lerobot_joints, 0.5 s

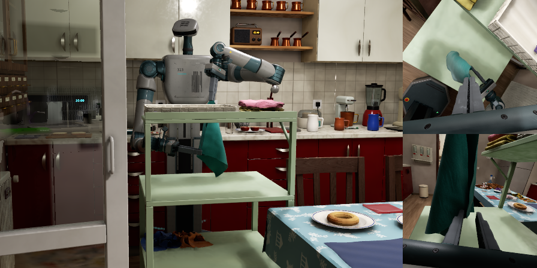R joints 11 9 -6 92 -94 70 -74, 597 -30 942, 29 95 -16, 96 -29 0, 28. L joints 85 25 -67 116 81 -100 131, 565 36 1208, 24 -17 -96, 66 -70 29, 2. Torso joints 839. Base. Camera 2793 -467 1301, -97 20 -12, 20 98 1
{"right_j1.pos": 11.3, "right_j2.pos": 9.1, "right_j3.pos": -5.8, "right_j4.pos": 91.9, "right_j5.pos": -94.1, "right_j6.pos": 69.8, "right_j7.pos": -73.7, "right_grip.pos": 22, "left_j1.pos": 85.4, "left_j2.pos": 25.2, "left_j3.pos": -67.1, "left_j4.pos": 115.8, "left_j5.pos": 81.3, "left_j6.pos": -100.2, "left_j7.pos": 130.8, "left_grip.pos": 1, "t1.pos": 839.3, "forward.pos": 0.0, "left.pos": 0.0, "turn_left.pos": 0.0}

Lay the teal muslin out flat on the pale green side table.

{"right_j1.pos": 10.8, "right_j2.pos": 7.9, "right_j3.pos": -6.4, "right_j4.pos": 92.7, "right_j5.pos": -96.2, "right_j6.pos": 67.4, "right_j7.pos": -72.6, "right_grip.pos": 22, "left_j1.pos": 85.4, "left_j2.pos": 25.2, "left_j3.pos": -67.1, "left_j4.pos": 115.8, "left_j5.pos": 81.3, "left_j6.pos": -100.2, "left_j7.pos": 130.8, "left_grip.pos": 0, "t1.pos": 839.3, "forward.pos": 0.0, "left.pos": 0.1, "turn_left.pos": 0.0}
